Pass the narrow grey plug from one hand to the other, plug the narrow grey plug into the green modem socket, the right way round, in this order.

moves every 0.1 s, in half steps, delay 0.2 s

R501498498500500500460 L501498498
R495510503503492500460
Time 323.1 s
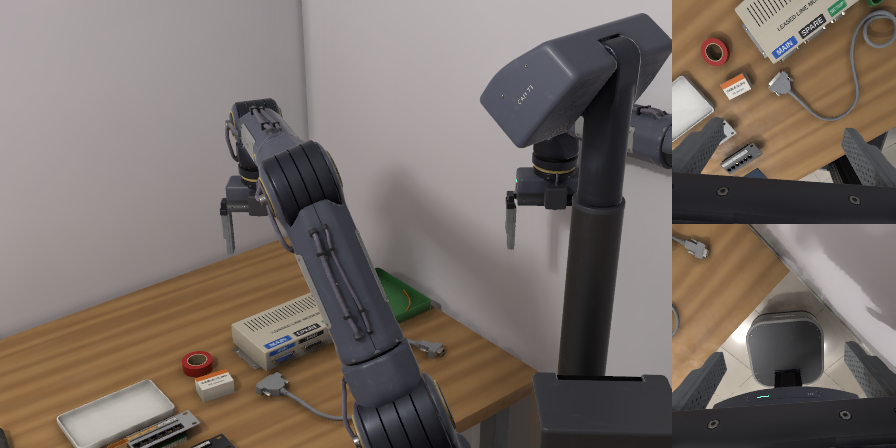C527 R581682581500600500600500491110e626619516 L465688595500600500600500492110e486623520

R482528514507482501460
R466548524510470500500 L502498497
R454564533514460498500
R446576539517454501460
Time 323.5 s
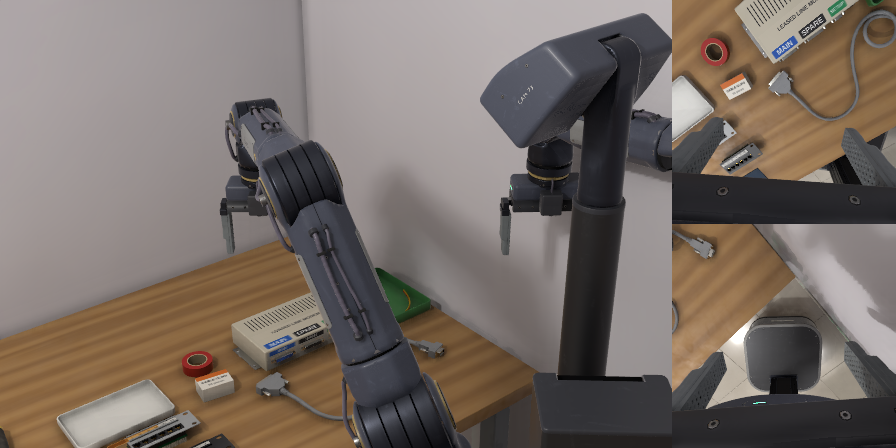C527 R577688584500600504600500504097e624620519 L465688595500600500600500492110e486623520

R441580543520450500473
R440584544520446500500
R436586546520444500500
R437584545520446500500
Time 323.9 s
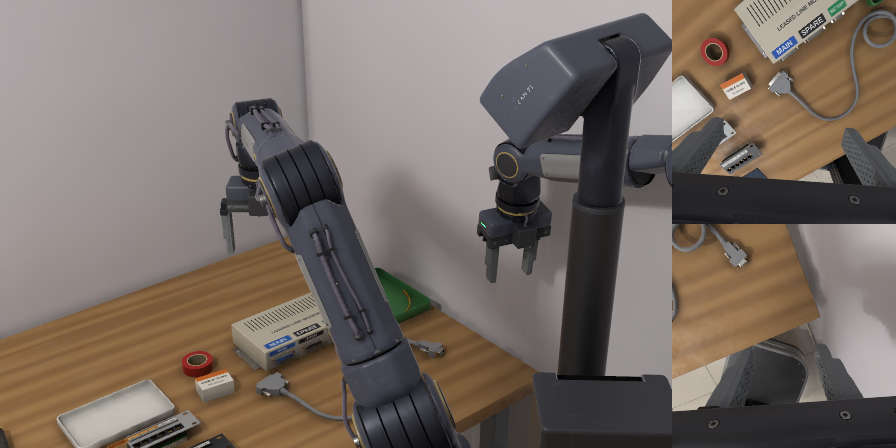C527 R564706594497599517591496541056e617626529 L465688595500600500600500492110e486623520

R436586544520446500500
R442580541517452501500
R449578539517460501500
R461572533514470501500
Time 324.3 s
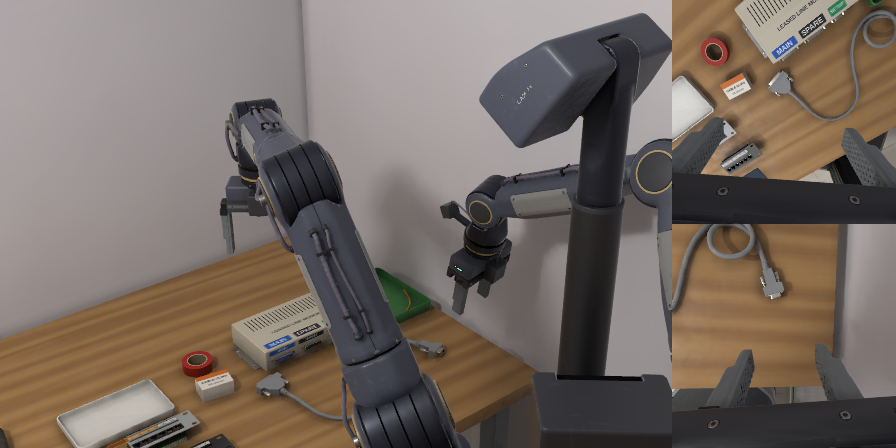C527 R550725603489596526569489572056e610635540 L465688595500600500600500492110e486623520

R473564527507482501500
R484554520504490501500
R490544515
R497530508
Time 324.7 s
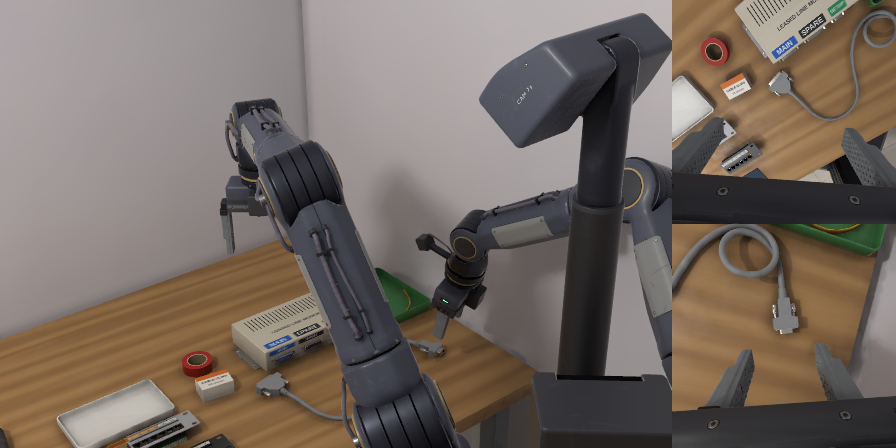C527 R543739610484594530556484581056e604645548 L465688596500600500600500492110e486623520

R500512503
hold
hold
hold
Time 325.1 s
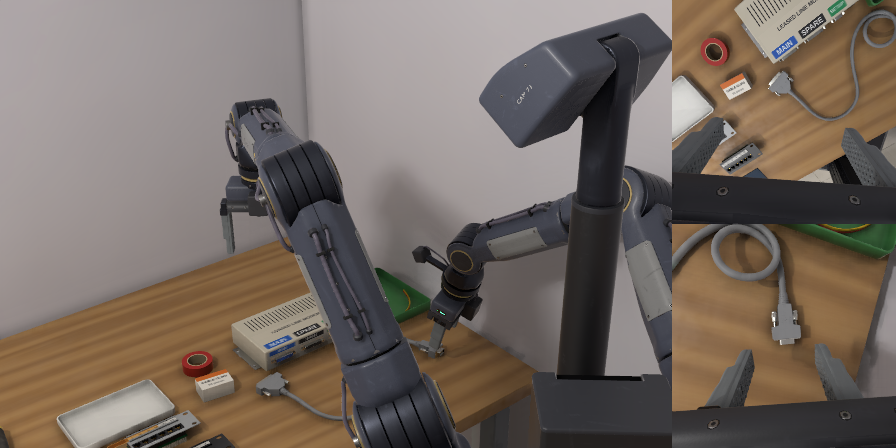C527 R542744611483594530556483581056e603648549 L465688595500600500600500492110e486623520

hold
hold
R502494497
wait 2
R501502498500500500488
R499518504
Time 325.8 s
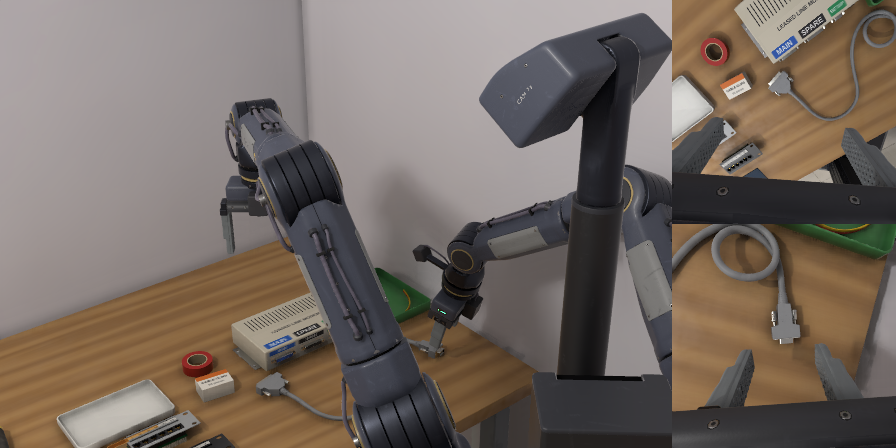C527 R542743611483594530556483581056e603647549 L465688595500600500600500492110e486623520

R497534510
R497542513
R496542515
R497534510
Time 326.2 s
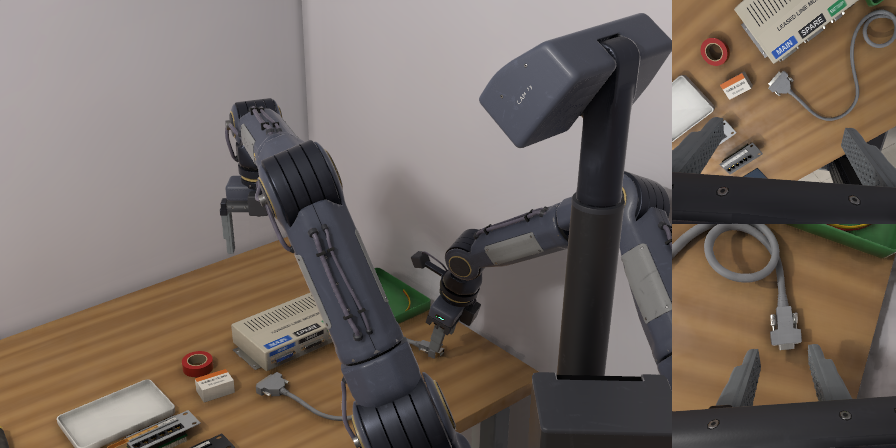C527 R542749613484594530556484581044e601652552 L465688596500600500600500492110e486623520

R498524506
R500512503
hold
hold
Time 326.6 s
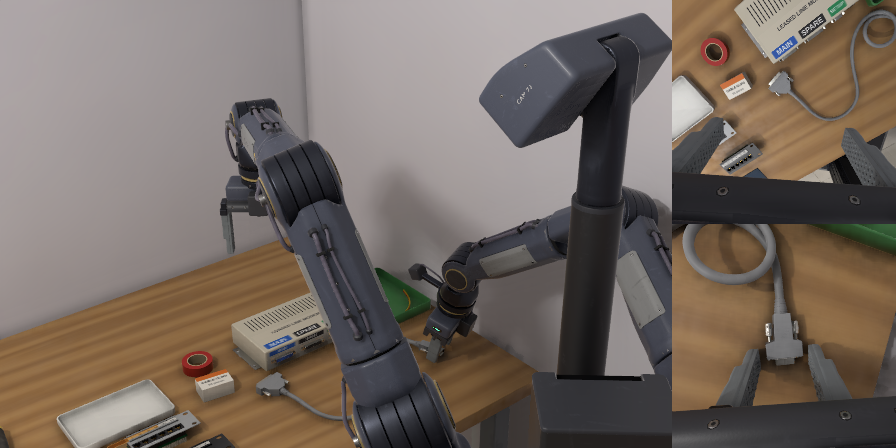C527 R541755615484594530556484581044e599656554 L465688595500600500600500492110e486623520

R501498498500500500460
R501498498500500500460
R501498498500500500460
hold
R501498498502500501464
hold
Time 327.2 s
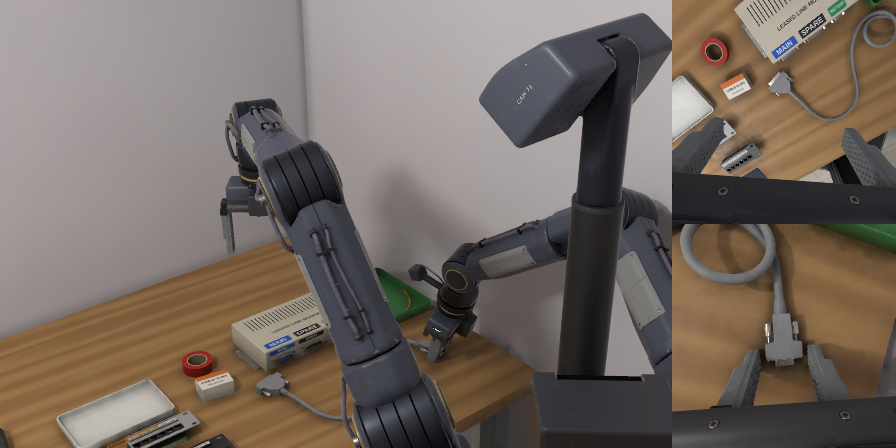C527 R541755615484594530556484581033e599656554 L465688595500600500600500492110e486623520

hold
hold
R500478497498498499500 L514492501504512495460
R499452494500494497500 L529486505509526492460
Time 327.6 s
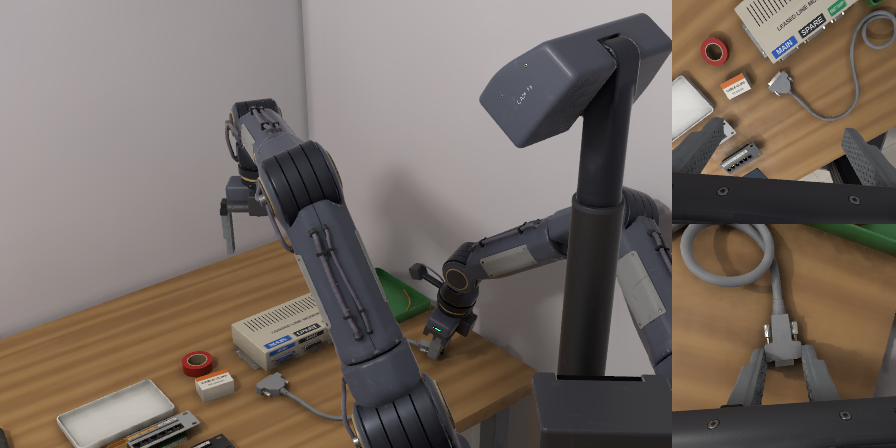C527 R541755615483594530556484581032e599656554 L465688595500600500600500492110e486623520

R493422489501490498500 L542480508513538487460
R490410484498484499500e523470487 L551476509515548484500
R486406482498480496500e523474487 L555474510516554482500
R485402483498478496500 L563472511519558479460
